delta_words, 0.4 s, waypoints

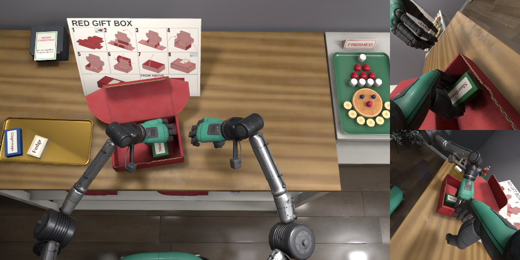R 44 1163 336, 0 100 1, -98 0 18, 44, tips 15 18 124, 21 77 125, 4 76 125, -12 77 121, -27 79 109. L -117 1260 383, -3 97 24, -99 0 -15, 48, tips 16 -13 124, 21 -76 125, 4 -76 125, -13 -76 121, -28 -71 109. Base. Camera 2164, 0 95 31, 100 0 0

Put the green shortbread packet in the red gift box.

R right 0 cw 1 close 1t500500500i500500500m500500500r500500500l500500500 L down 20 cw 1 close 1t500501500i500499500m500499500r500499500l500499500 B500500500
